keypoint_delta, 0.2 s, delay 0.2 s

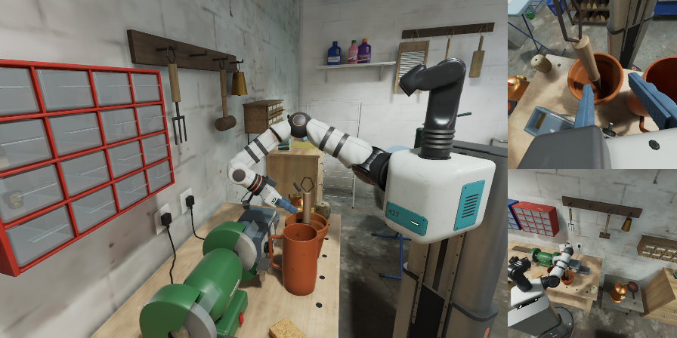R 100 389 834, 78 61 14, 21 -4 -98, 56. Camera 612, -1 30 95, 100 4 0

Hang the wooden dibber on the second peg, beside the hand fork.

R509527484499453546527459555
